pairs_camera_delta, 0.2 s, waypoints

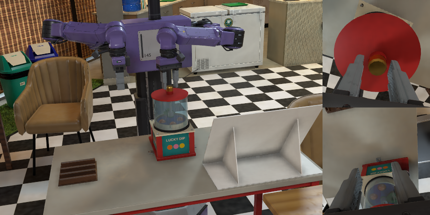R -166 -92 1507, 5 93 36, -18 -34 92, 48. L 36 -93 1536, 5 93 36, -93 18 -32, 40. Base. Camera 770, -5 -93 -36

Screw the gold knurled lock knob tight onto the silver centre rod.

R: position x=+0 y=+0 z=+0 | L: position x=+31 y=-27 z=-2 rotation rx=-0.4 ry=-7.9 rz=-3.1 | base forward=+0 left=+0 turn_left=+0.0
